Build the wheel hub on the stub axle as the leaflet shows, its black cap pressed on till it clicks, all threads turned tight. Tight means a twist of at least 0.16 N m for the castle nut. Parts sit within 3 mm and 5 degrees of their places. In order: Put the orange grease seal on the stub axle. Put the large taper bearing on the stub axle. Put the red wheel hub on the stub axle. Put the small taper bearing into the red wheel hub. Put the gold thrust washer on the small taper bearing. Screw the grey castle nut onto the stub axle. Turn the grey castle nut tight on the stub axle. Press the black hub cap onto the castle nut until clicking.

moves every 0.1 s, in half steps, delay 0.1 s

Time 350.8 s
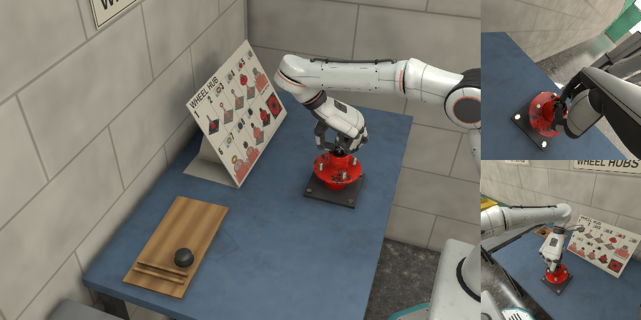C540 R563719522500600501595500470010t525543655i525585657m509564589r486561579l469560572e615644469

R499500496499598501500
R499498496499592501500
R500498497499586501500
R499498496499580501500
R499498496499562501500
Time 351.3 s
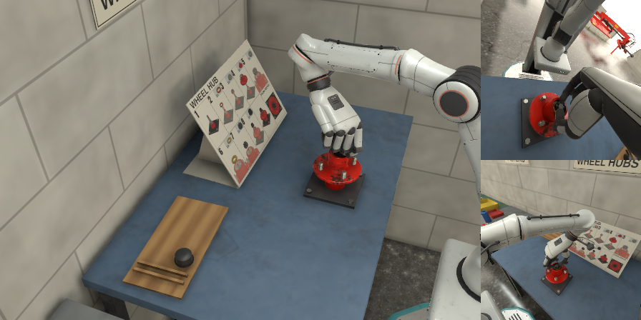C540 R563719522501600501536500407011t520542655i525585658m509564589r486561579l469560572e617646478

R497498497499534501500t505520491
hold
R496498496
hold
R496498496499494501500t504512496i502489495
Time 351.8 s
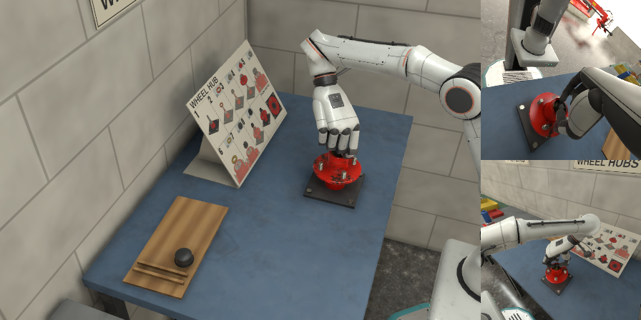C540 R563719522501600500529500404011t519542655i525585658m509564589r486561579l469560572e619645478

R496498496499480501500t500501500i500499500
R496498496499474501500t499499500i500501500
R497498497500476500500t498498500i500502500
R500494497500484500500t499498500i500503500
R501482499500492500500t500497500i500503500
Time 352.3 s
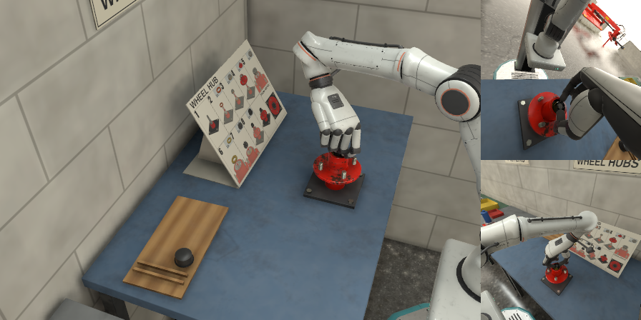C540 R562719522500600500546500411014t519540655i525587658m509564589r486561579l469560572e617646478

R503470500t501493500i499509499m500499505r500499502l500499502
R501464499t503493500i499511499m500498510r500497509l501497507
R503470497t504497500i499508499m500497511r500498506l501498505
R503484497m500500508r500496506l501498507
Rm500500506r500497505l500500504
